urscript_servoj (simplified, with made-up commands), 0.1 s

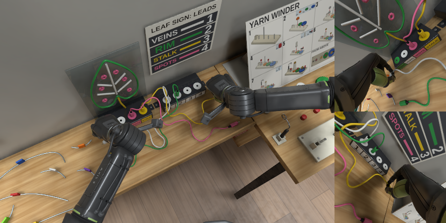R joints 86 37 -105 96 -141 68 -112, 585 -200 73, 7 -27 -96, 100 4 6, 2, tips 15 35 125, 16 59 126, 6 45 65, -10 41 58, -22 41 53. L joints 66 29 -73 84 28 -83 53, 612 186 74, 1 29 -96, -100 -8 -4, 2, tips 15 -35 124, 16 -60 125, 7 -44 65, -10 -41 58, -21 -41 53. Torso joints 428. Base. Camera 265 149 858, 40 -19 -90, -45 -89 -1
right: servoj([1.5084, 0.6531, -1.8290, 1.6689, -2.4524, 1.1861, -1.9590])
right: rq_move(250)
right: set_thumb([0.015, 0.035, 0.125])
right: set_index([0.016, 0.059, 0.126])
right: set_middle([0.006, 0.045, 0.065])
right: set_ring([-0.010, 0.041, 0.058])
right: set_little([-0.022, 0.041, 0.053])
left: servoj([1.1597, 0.5012, -1.2782, 1.4700, 0.4844, -1.4460, 0.9222])
left: rq_move(250)
left: set_thumb([0.015, -0.035, 0.124])
left: set_index([0.016, -0.060, 0.125])
left: set_middle([0.007, -0.044, 0.065])
left: set_ring([-0.010, -0.041, 0.058])
left: set_little([-0.021, -0.041, 0.053])
set_torso([0.428])
set_base([0.000, 0.000, 0.0000])

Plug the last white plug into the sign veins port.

right: servoj([1.4836, 0.7023, -1.7485, 1.6318, -2.3671, 1.0390, -1.9319])
right: rq_move(255)
right: set_thumb([0.016, 0.043, 0.122])
right: set_index([0.017, 0.051, 0.123])
right: set_middle([0.006, 0.044, 0.065])
right: set_little([-0.021, 0.041, 0.053])
left: servoj([1.1153, 0.5495, -1.1617, 1.4929, 0.5661, -1.3328, 0.9607])
left: rq_move(255)
left: set_thumb([0.015, -0.041, 0.123])
left: set_index([0.017, -0.054, 0.124])
set_torso([0.429])
